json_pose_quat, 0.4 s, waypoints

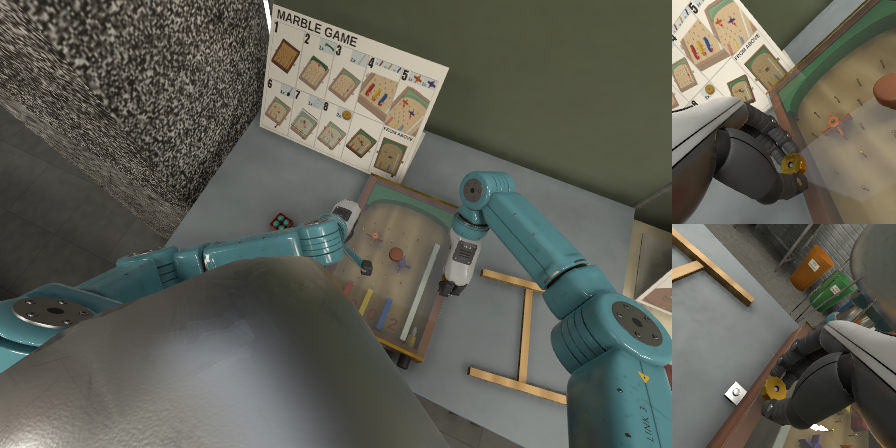R 416 -131 74, 0 -1 -100, -100 -7 0, 22, tips 14 27 125, 24 66 125, 7 63 126. L 420 110 74, 0 1 -100, -100 -8 0, 22, tips 16 -28 125, 24 -65 125, 7 -64 126. Base. Camera 138 15 808, 37 15 -92, 41 -91 1
{"right": {"position": [0.416, -0.131, 0.074], "rotation": [0.001, 0.732, -0.681, 0.004], "gripper": 0.022, "thumb": [0.014, 0.027, 0.125], "index": [0.024, 0.066, 0.125], "middle": [0.007, 0.063, 0.126]}, "left": {"position": [0.420, 0.110, 0.074], "rotation": [0.005, -0.734, 0.679, 0.003], "gripper": 0.022, "thumb": [0.016, -0.028, 0.125], "index": [0.024, -0.065, 0.125], "middle": [0.007, -0.064, 0.126]}, "base": [0.000, 0.000, 0.000]}

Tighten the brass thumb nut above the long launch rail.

{"right": {"position": [0.416, -0.132, 0.073], "rotation": [-0.001, 0.381, -0.925, 0.001], "gripper": 0.004, "thumb": [0.017, 0.050, 0.117], "index": [0.022, 0.055, 0.122], "middle": [0.006, 0.055, 0.122]}, "left": {"position": [0.418, 0.109, 0.073], "rotation": [-0.001, -0.381, 0.924, 0.003], "gripper": 0.004, "thumb": [0.017, -0.049, 0.118], "index": [0.022, -0.055, 0.122], "middle": [0.006, -0.054, 0.121]}}
